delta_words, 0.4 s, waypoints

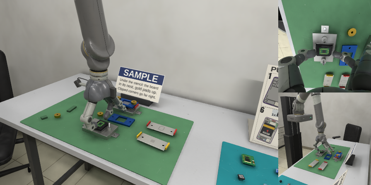R -120 396 602, 0 100 1, 45 -1 89, 47, tips 0 -37 159, 30 124 158, 0 34 160, -30 119 162. Camera 1254, 2 41 91, 100 -6 0

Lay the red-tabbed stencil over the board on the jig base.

R up 14 open 1t500500500i500501499m500502501r500505495
